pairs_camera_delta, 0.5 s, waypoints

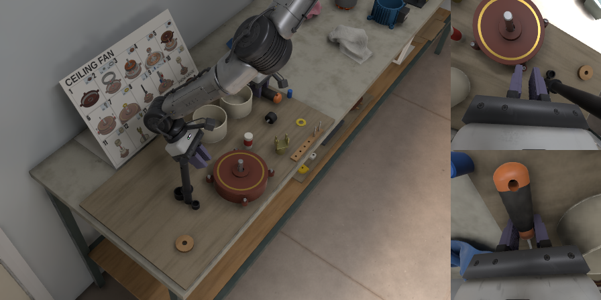R 113 -203 1561, 0 63 77, -62 61 -49, 29. L -63 28 1259, 57 67 47, -37 72 -59, 16. Base. Camera 1105, 0 -63 -78

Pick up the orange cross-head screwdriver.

R: position x=-6 y=-36 z=-44 rotation rx=-9.0 ry=+8.8 rz=-5.4 grip=-28 | L: position x=+52 y=-73 z=+28 rotation rx=+12.8 ry=-9.6 rz=+12.3 grip=+34
